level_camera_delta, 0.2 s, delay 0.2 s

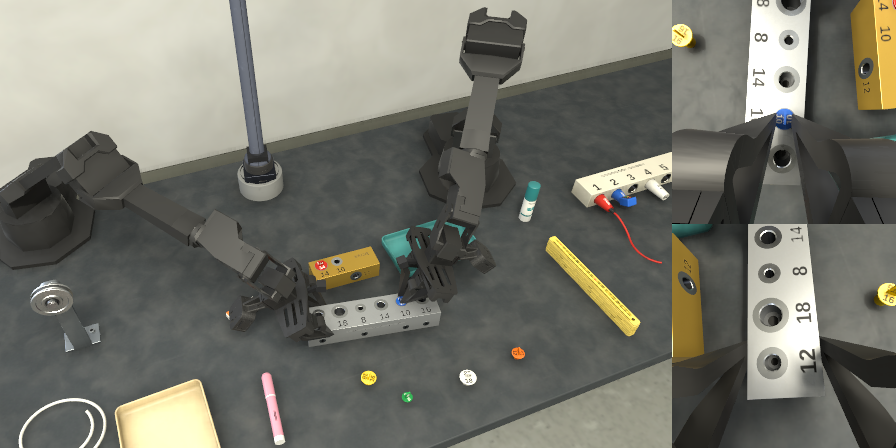R -29 859 620, 52 85 10, 19 0 -98, 56. L 118 837 657, -37 93 -6, -19 -1 98, 14. Camera 1693, -1 71 71, 100 1 0

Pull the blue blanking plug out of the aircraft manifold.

R500500500500500500490 L500502500500500500493
